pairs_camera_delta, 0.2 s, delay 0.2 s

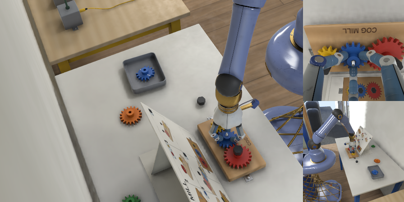R 242 109 1487, 11 62 77, -17 78 -60, 27, tips 0 -21 146, 18 11 146, -19 11 146. Base. Camera 1300, -11 -62 -78

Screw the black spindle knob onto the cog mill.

position x=-1 y=-3 z=-3 grip=+8 thumb thumb_x=+0 thumb_y=-4 thumb_z=+0 index index_x=+3 index_y=+2 index_z=+0 middle middle_x=-3 middle_y=+2 middle_z=+1 | base forward=+0 left=+0 turn_left=+0.0
